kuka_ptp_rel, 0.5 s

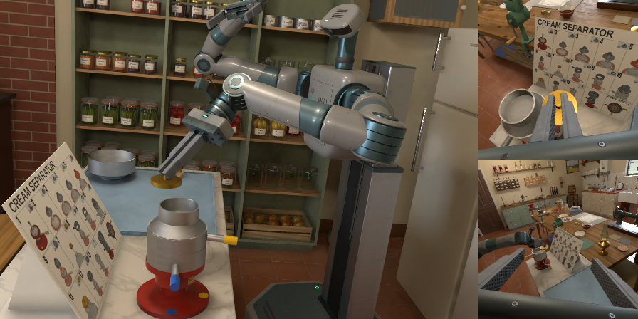R joints 94 30 -23 130 -94 91 61, 464 -52 598, 55 77 -32, 73 -63 -27, 128. L joints 91 69 -81 111 -130 80 69, 695 513 263, 66 32 -68, 44 -90 0, 11. Torso joints 645. Base. Camera 801 1526 601, -25 -93 -28, -97 23 9

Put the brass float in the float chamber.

R: PTP_REL {A1 -0.07, A2 0.03, A3 0.03, A4 -0.03, A5 0.01, A6 -0.03, A7 -0.08}
L: PTP_REL {A1 -1.92, A2 4.13, A3 1.45, A4 -4.29, A5 -0.66, A6 -1.94, A7 -2.33}
L: GRIP(0.4)
